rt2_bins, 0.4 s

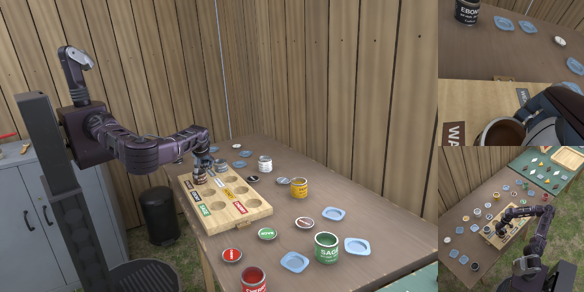R 334 -296 878, -27 6 -96, 81 56 -19, 35, tips 13 7 105, 13 71 106, 5 38 53, -8 36 47, -18 35 43. Base. Camera -158 -1182 1374, 52 77 -36, 79 -59 -12

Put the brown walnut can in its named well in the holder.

0 128 128 138 128 128 128 117 128 125 128 128 133 128 128 127 131 128 127 129 128 127 130 128 128 128
